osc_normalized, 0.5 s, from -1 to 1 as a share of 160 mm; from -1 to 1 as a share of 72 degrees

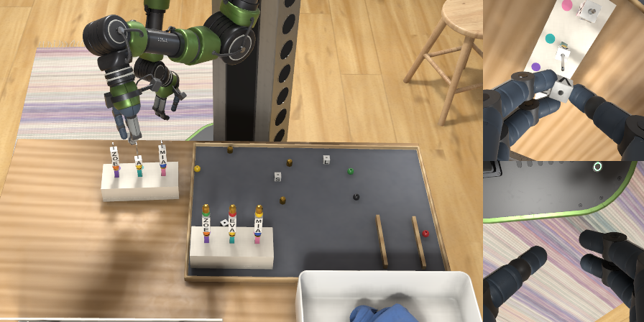R 73 -199 505, 0 0 -100, 100 0 0, 27, tips 0 -23 145, 12 22 147, -12 22 147. L 565 178 1007, -1 0 -100, 40 92 0, 7, tips 0 13 145, 12 -14 147, -12 -9 146. Base. Camera 1283 1043 2102, -54 -42 -73, -63 78 2

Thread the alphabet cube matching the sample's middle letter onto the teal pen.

[0.000, 0.000, 0.000, 0.000, 0.000, 0.000, 0.57, 0.000, 0.000, 0.000, 0.000, 0.000, 0.000, 0.000, 0.000, 0.000, -0.040, 0.021, -0.046, -0.004, -0.005, 0.007, 1.00, 0.000, 0.000, 0.000, 0.000, 0.000, 0.000, 0.000, 0.000, 0.000, 0.000, 0.000, 0.000]
